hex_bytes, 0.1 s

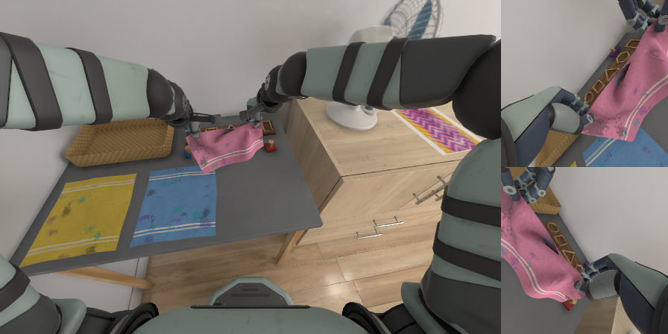R 12 349 440, -2 100 3, -39 -4 92, 0, tips 14 38 103, 17 50 105, 4 49 105, -10 45 102. L -159 350 394, -1 100 3, 17 3 -99, 0, tips 14 -38 102, 17 -50 104, 3 -50 104, -10 -47 102. Base. Head 0 52. Camera 556, 0 79 62, 100 0 0

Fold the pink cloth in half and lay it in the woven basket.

7FA801802800800800FFF8008008008008008008008008008008008008057FE801800800800FFF800800800800800800800800800800800800885947886800800
